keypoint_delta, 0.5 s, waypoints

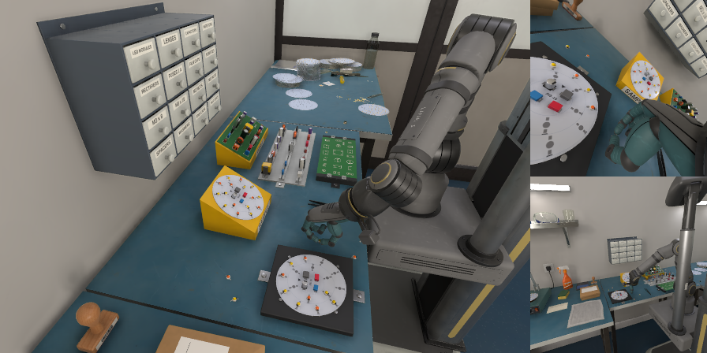R 120 472 427, 0 100 0, -87 0 50, 0, tips 15 29 91, 16 45 92, 6 36 59. Base. Camera 488, 1 58 82, 100 -1 0

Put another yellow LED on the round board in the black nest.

R500486455498499492500499509t500503498i500496498m500500501
